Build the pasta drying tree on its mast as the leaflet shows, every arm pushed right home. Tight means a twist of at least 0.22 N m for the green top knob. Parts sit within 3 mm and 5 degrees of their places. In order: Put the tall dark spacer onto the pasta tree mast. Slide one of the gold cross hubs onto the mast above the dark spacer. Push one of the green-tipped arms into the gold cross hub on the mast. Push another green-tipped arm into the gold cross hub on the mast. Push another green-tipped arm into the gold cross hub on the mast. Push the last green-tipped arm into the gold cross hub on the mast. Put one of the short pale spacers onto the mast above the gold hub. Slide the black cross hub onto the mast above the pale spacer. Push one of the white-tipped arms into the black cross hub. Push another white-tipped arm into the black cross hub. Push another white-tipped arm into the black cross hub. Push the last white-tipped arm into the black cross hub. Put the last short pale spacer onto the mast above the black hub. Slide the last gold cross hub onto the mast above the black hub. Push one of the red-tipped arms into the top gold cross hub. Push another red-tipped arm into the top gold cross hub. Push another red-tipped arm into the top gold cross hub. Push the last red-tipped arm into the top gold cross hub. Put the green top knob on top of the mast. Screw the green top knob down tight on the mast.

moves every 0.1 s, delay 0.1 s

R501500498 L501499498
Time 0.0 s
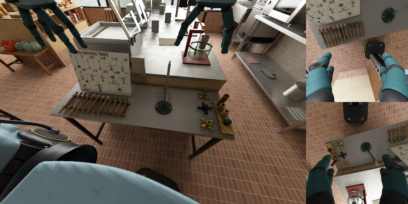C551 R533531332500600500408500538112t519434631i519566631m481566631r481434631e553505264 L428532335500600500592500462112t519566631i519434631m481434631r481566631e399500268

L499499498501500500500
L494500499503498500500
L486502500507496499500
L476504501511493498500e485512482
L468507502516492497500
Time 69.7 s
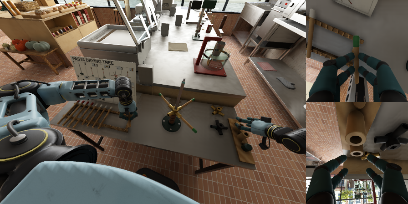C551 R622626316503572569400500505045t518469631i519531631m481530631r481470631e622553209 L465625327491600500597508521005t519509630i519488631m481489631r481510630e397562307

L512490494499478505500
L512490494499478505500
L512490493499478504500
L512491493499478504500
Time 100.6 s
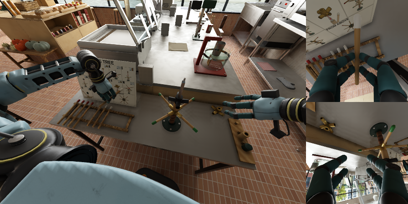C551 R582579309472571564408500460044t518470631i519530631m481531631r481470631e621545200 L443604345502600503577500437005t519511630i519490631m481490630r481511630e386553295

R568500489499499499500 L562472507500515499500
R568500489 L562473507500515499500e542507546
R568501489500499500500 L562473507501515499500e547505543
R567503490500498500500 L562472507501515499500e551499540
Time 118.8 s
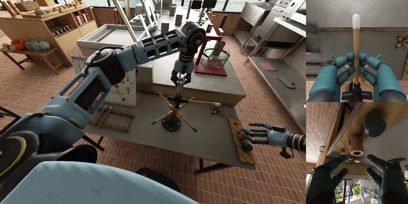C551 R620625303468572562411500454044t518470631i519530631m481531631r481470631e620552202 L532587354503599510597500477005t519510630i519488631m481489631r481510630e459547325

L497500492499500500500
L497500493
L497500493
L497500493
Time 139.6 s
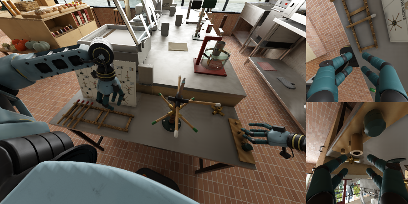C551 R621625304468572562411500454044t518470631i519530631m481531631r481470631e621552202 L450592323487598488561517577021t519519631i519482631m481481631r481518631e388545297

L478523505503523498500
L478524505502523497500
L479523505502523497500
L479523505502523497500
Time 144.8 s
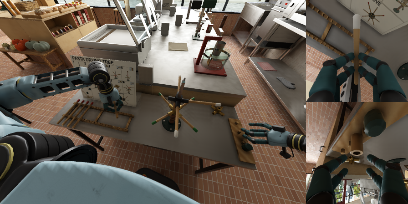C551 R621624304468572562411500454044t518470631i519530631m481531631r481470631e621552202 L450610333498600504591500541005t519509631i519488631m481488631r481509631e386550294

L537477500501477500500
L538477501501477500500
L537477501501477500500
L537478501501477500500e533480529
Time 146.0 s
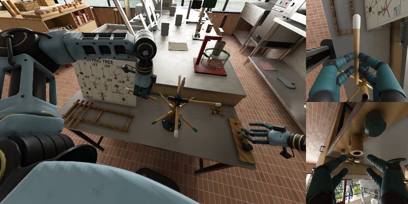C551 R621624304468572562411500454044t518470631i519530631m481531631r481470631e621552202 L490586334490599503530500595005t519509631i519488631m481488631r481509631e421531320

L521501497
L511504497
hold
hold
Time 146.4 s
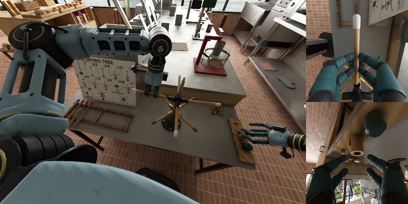C551 R620624304468572562411500454044t518470631i519530631m481531631r481470631e621552202 L497586333490599502522500598005t519509631i519488631m481488631r481509631e427530321

hold
hold
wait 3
L497500500
hold
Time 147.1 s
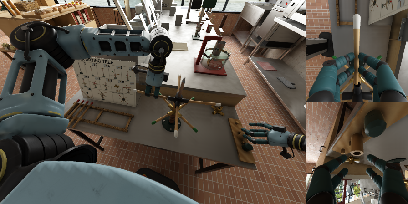C551 R620624304468572562411500454044t518470631i519530631m481531631r481470631e621552202 L497586333490599502522500598005t519509631i519488631m481488631r481509631e427530321

Lt500481489r499471481
hold
hold
L500500499
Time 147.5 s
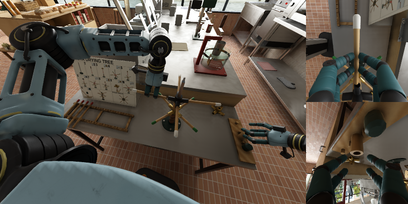C551 R620624304468572562411500454044t518470631i519530631m481531631r481470631e621552202 L497586333490599502522500598005t519509630i519488631m481488631r481509631e426530321

L502500500500499500500
L504501501
L505501500
L505501499
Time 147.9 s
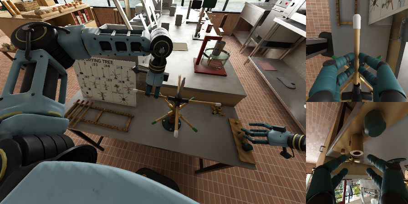C551 R620624304468572562411500454044t518470631i519530631m481531631r481470631e621552202 L498587334490599502521500598005t519509630i519488631m481488631r481509631e428530322

L506500498501500500500
L506500498
L506500498
L505500498
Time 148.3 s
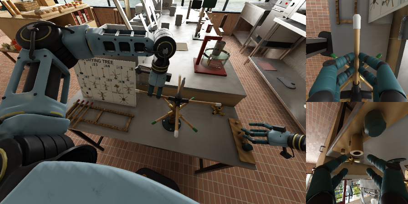C551 R620624304468572562411500454044t518470631i519530631m481531631r481470631e621552202 L501587333490599503521500598005t519509630i519488631m481488631r481509631e431530322

L505500497t500481490i499532480m499531480r499471481
L505501497
L506501498
L506500498
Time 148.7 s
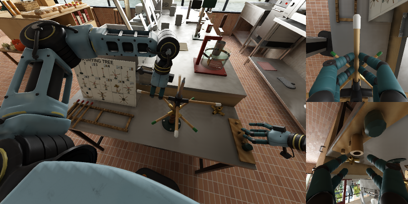C551 R620624304468572562411500454044t518470631i519530631m481531631r481470631e621552202 L503587332490599503521500598005t519509630i519488631m481488630r481509631e433530323

L506500498
L505500498
L505501498
L505501498
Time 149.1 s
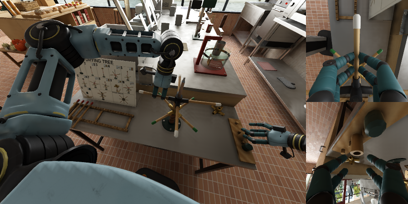C551 R620624304468572562411500454044t518470631i519530631m481531631r481470631e621552202 L505587332490599503521500598005t519509630i519488631m481488630r481509631e435530323

L505501498
L505500498
L499500499
hold
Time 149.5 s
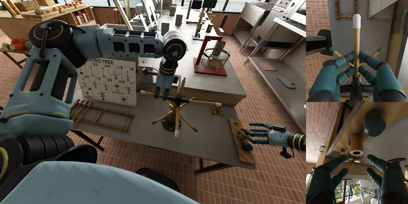C551 R621624304469572562411500454044t518470631i519530631m481531631r481470631e621552202 L507588332490599503521500598005t519509630i519488631m481488630r481509631e437530323

hold
hold
hold
hold
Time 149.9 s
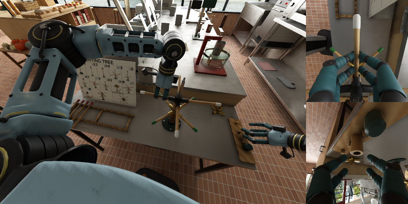C551 R621624304468572562411500454044t518470631i519530631m481531631r481470631e621552202 L507588332490599503521500598005t519509630i519488631m481488630r481509631e436530323

R499502500 Lt500483492i499529482m499529483r499473484
R499506500 Lt500492497i500514494m500514494r500487494
R499511500 Lt500501500i500499500m500499500r500501500
R500514499t501506500i500495500m500495500r500505500 Lt500502500i500497500m500497500r500502500
R499513499 Lt500504500i500496500m500496500r500504500
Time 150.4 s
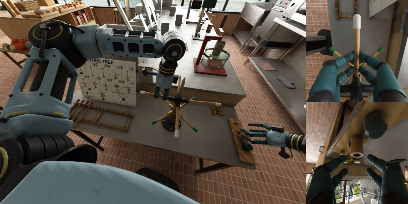C551 R620627304468572562411500454044t518470631i519530631m481531631r481470631e621553204 L507588332490599503521500598008t519511631i519487631m481487631r481511631e436530323

R499510499t500506500i500495500m500495500r500505500 L499498500t500507500i500494500m500494500r500507500
R499505499t500506500i500494500m500495500r500505500 L498493500m500494500r500507500
Rt500506500i500494500m500495500r500505500 L496485500i500498500m500498500r500505500
Rt500506500i500494500m500495500r500505500 L490472501500497500500r500502500
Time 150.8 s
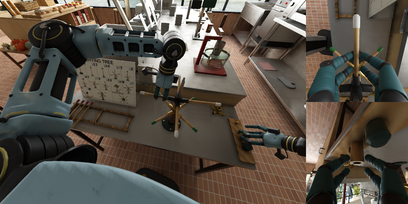C551 R620630304468572562411500454030t519478631i519524631m481525631r481476631e621553204 L506586332490599503521500598020t519518631i519481631m481481631r481518631e435529323

Rt500501500i500499500m500495500r500505500 L483461502500493500500
Rm500495500r500505500 L468465503500487499500
Rm500495500r500505500 L453478503500483499500
R498499500m500495500r500505500 L442498503499481499500
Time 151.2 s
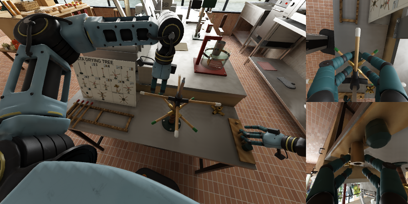C551 R620630304468572562411500454028t519479632i519523632m481519631r481481631e621553205 L499575333491600502512499599021t519518631i519481631m481481631r481519631e426526320

Rm500495500r500505500 L437512503499481499500
Rm500495500r500505500 L435521502499482499500
Rm500495500r500505500 L435523501500482500500
Rm500495500r500505500 L435524500500482500500
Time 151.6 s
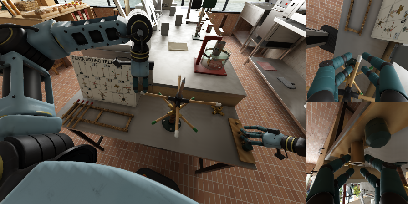C551 R620630304468572562411500454028t519479632i519523632m481513631r481487631e621553205 L479579334493600499489500599021t519518631i519481631m481482631r481519631e406534313

Rm500495500r500505500 L436524500500482500500
Rm500495500r500505500 L436525501500482500500
Rm500495500r500505500 L436525501500482500500
Rt500505498i500493498m500496498r500504498 L435525501500482500500
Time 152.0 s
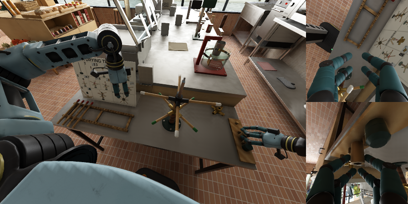C551 R620630304468572562411500454028t519479632i519523632m481508631r481493631e621553205 L457587335494600498468500595021t519518631i519481631m481482631r481519631e390544300

Rt500511496i500484494m500488493r500512493 L435524500500481500500
Rt500516494i500475490m500480488r500520488 L435524500500482500500
R500498499t500517493i500474489m500479487r500521487e500504499 L436524501501482500500e482526454
R500493499t500516494m500480488r500520488 L436525501501482500500e485525456
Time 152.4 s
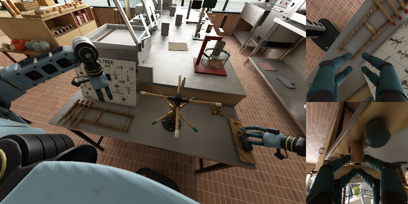C551 R621630304468572562411500454024t519481630i519522631m481506630r481495630e621554205 L434596336496600497448501585021t519518631i519481631m481482631r481519631e380554284

R500486499 L436525501501482500500e490524460
R498472500 L436525500501482500500
R496460500 L436524500501482500500
R491447502 L436524500501482500500
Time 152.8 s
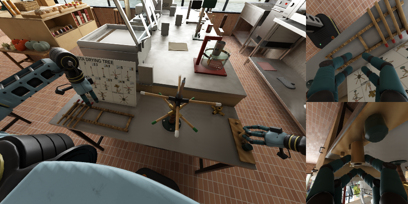C551 R620624304469572562411500454024t519482630i519522631m481505630r481495630e621553201 L412604337499600497431501572021t519518631i519481631m481482631r481519631e377561270

R486440503 L435524501501482501500e498507477
R481436504500499501500 L435524501501482501500e499506482
R480436504 L436524501501482501500e500507487
R480435505 L436524501501481501500e500504492
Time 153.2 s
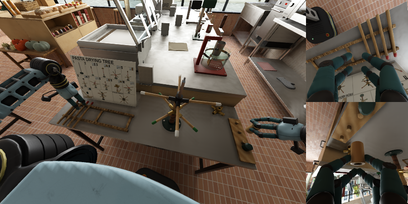C551 R616603305469572562411500454024t519482630i519522631m481505630r481495630e620552197 L390612338500600498417501555021t519518631i519481631m481482631r481519631e377563264

R480435505 L436524501502481501500e501504496
R479435505500499500500 L436525500502482501500e501503500
R477436505 L438526500502483501500
R473439505 L450531500501486501500
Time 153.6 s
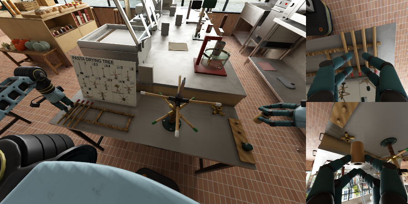C551 R609581307468572561411500454024t519482630i519522631m481505630r481495630e620549198 L368621339501600499407501536021t519518631i519481631m481482631r481519631e377565264

R468441507 L464535500501490501500
R462446509501498501500 L480532500
R457451510 L491525499
R451457511 L497514499501499502500
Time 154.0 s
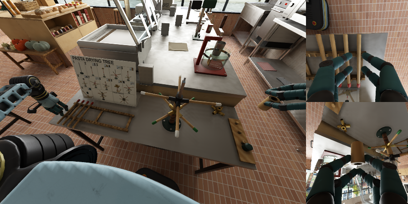C551 R597561310468572561412500453024t519482630i519522631m481505630r481495630e621543205 L356633339501600499403501525021t519518631i519481631m481482631r481519631e377564267

R446463512
R442470513e495473531
R439477514500499500500e493472532
R438483515e490471534
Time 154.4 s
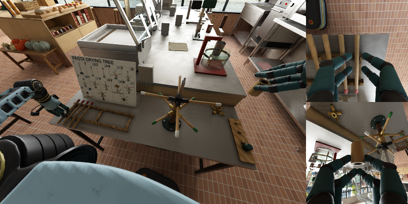C551 R578548315467572561412500453024t519482630i519522631m481505630r481495630e620534215 L356635339500600500403500524021t519518631i519481631m481482631r481519631e377564267

R437487515e487472536
R437488515e484473537
R437489514e480473538
R437489515501499501500e475472538
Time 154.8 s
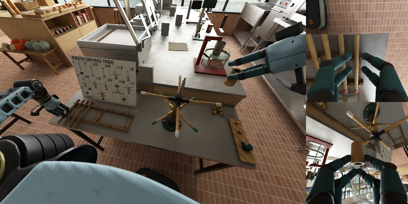C551 R556544321467573560412500452024t519482630i519522631m481505630r481495630e615523229 L356635339500600500403500524021t519518631i519481631m481482631r481519631e377564267

R437490515e471473538
R440491514e469475536
R447493512e470480531
R463500508e479488522
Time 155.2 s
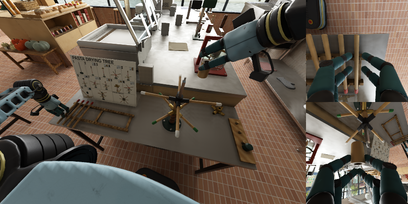C551 R534540327467573560412500452024t519482630i519522631m481505630r481495630e604514242 L356635339500600500403500524021t519518631i519481631m481482631r481519631e378564267

R480507504e489496513
R493508500e497500505
Re499501502
hold
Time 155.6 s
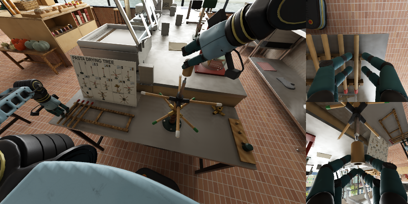C551 R526542329466572561413500451024t519482630i519522631m481505630r481495630e602513245 L356635339500600500403500524021t519518631i519481631m481482631r481519631e378564267

hold
hold
hold
hold
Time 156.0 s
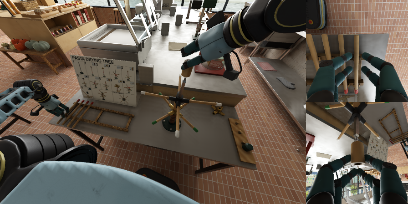C551 R526542329466572561413500451024t519482630i519522631m481505630r481495630e602513245 L356635339500600500403500524021t519518631i519481631m481482631r481519631e378564267

R503500498 L502498498
R503500498 L503498498
R503500498
hold
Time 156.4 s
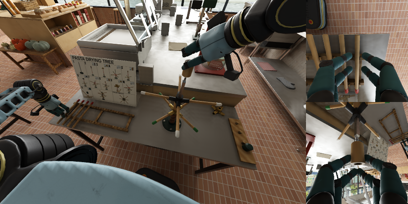C551 R527542329466572561413500451024t519482630i519522631m481505630r481495630e602513244 L357635339500600500403500524021t519518631i519481631m481482631r481519631e378564266

R501500499
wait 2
R501502499500500501500
R501505499500500502500
R501509499500500503500
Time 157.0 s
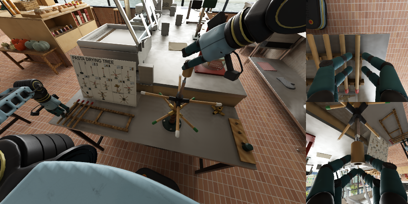C551 R527543329466572561413500451024t519482630i519522631m481505630r481495630e602514244 L357635339500600500403500524021t519518631i519481631m481482631r481519631e378564266

R501513499
R501517499
R501521499
R501529498e503505502
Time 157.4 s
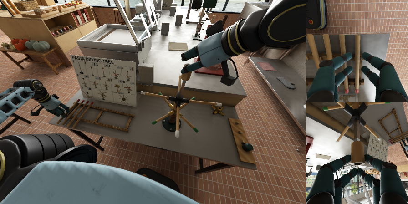C551 R527548329464571561413497451024t519482630i519522631m481505630r481495630e604516245 L357635339500600500403500524021t519518631i519481631m481482631r481519631e378564266

R501539498e503507503
R501545498e503509505
R501546498t500514495i500474488e502511507
R501537498
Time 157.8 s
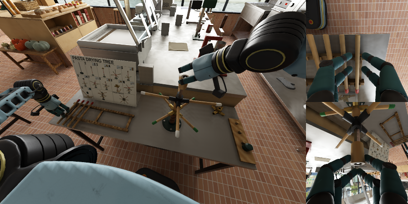C551 R527562329464571561413498451024t519482630i519522631m481505630r481495630e605519246 L357635339500600500403500524021t519518631i519481631m481482631r481519631e378564266

R500526498
R500514498
hold
R501502498
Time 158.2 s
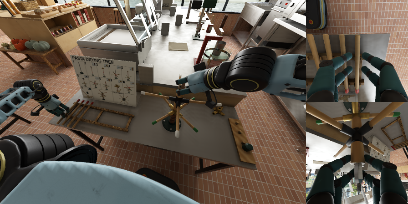C551 R527571329464571561413497451024t519482630i519521631m481505630r481495630e605521247 L357635339500600500403500524021t519518631i519481631m481482631r481519631e378564266

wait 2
R501500499t500510496i500481493m500486492r500514492
Rt500503499i500494498m500496498r500504498
Rt500499500i500501500m500501500r500499500
Rt500497500i500503500m500503500r500497500
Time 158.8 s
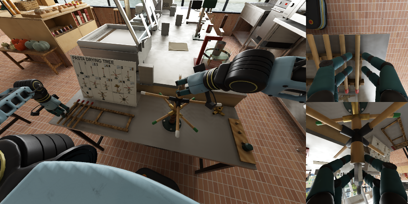C551 R527571329464571561413498451025t519481630i519522631m481506630r481494630e606521247 L357635339500600500403500524021t519518631i519481631m481482631r481519631e378564266

Rt500495500i500505500m500506500r500494500
Rt500485500i500514500m500521501r500478501
Rt500489501i500512500m500521501r500479501
Rt500495500i500505500r500483500
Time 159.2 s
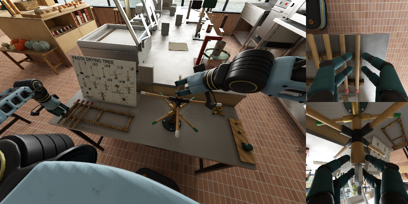C551 R527571329464571560413497451044t519471631i519531631m481518631r481482631e605521247 L357635339500600500403500524021t519518631i519481631m481482631r481519631e378564266

Rt500501500i500498500r500492500
R501499498i500496500m500504500r500496500
R503498494
R507497487
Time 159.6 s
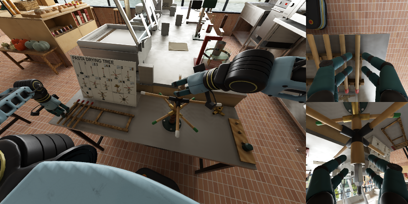C551 R527571329464571561413498451046t519469631i519532631m481530631r481470631e606521247 L357635339500600500403500524021t519518631i519481631m481482631r481519631e378564266

R514495477
R523494471
R537497480
R549503496e521517469
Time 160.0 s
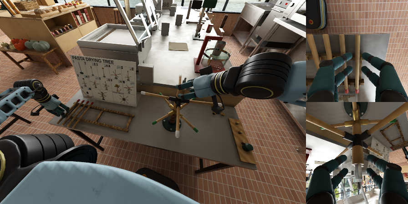C551 R533569322464571561413498451045t519469631i519531631m481530631r481470631e612524237 L357635339500600500403500524021t519518631i519481631m481482631r481519631e378564266

R557508512e517519476 Le500503501
R559510521
R559511524500501499500
R559511524
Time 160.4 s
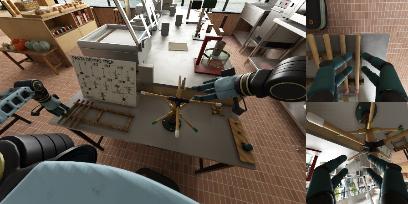C551 R552572326464571560413497451045t519469631i519531631m481530631r481470631e617531230 L357635339500600500403500524021t519518631i519481631m481482631r481519631e378565266

R559512523
R558515523500501499500
R556520523
R554526522500502498500e501514507
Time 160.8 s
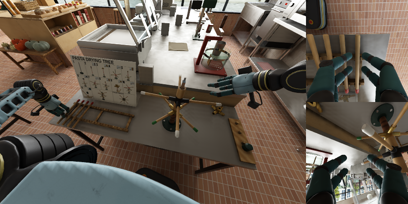C551 R572577335465571560413498451045t519469631i519531631m481530631r481470631e619537230 L357635339500600500403500524021t519518631i519481631m481482631r481519631e378565266

R550533521e500513509
R546539519e499515511
R541545517e498519514
R537550514501501499500e498523514
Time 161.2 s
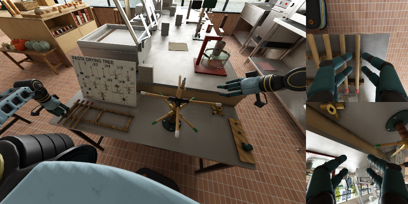C551 R589589342466572561412498452045t519469631i519531631m481530631r481470631e619543234 L357635339500600500403500524021t519518631i519481631m481482631r481519631e378565266

R533553513e497526515
R530555512501502499500e495526516
R526556510e493526518
R523554509e492529517
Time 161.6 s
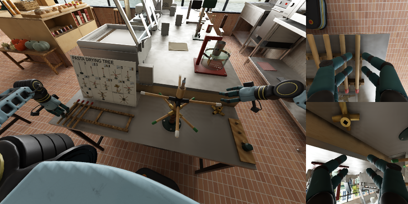C551 R601607347467572561412499453045t519469631i519531631m481530631r481470631e617552239 L356635339500600500403500524021t519518631i519481631m481482631r481519631e377565266

R516551506e491528515
R510547503
R504535501
R501525499500501499500
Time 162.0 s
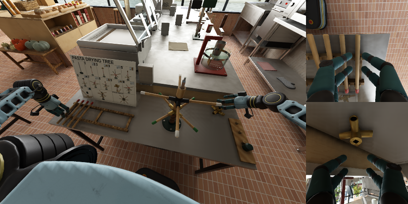C551 R607625349467572561412499453045t519469631i519531631m481530631r481470631e614562243 L356635338500600500403500524021t519518631i519481631m481482631r481519631e377565266

R500513499
hold
hold
hold
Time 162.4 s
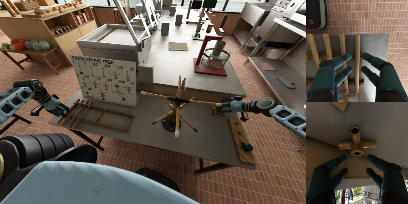C551 R607630349468572562411500454045t519469631i519531631m481530631r481470631e614563244 L356635339500600500403500524021t519518631i519481631m481482631r481519631e377565266

hold
hold
R499499500
hold
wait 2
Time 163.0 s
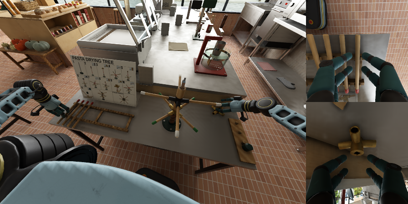C551 R606630349468572561411500454045t519469631i519531631m481530631r481470631e614563244 L357635339500600500403500524021t519518631i519481631m481482631r481519631e378565266

R500503498
R501507497t500505500i500495500m500495500r500505500
R501511497
R501511498i500495500m500495500r500505500
R500508499t500504500i500495500m500495500r500505500
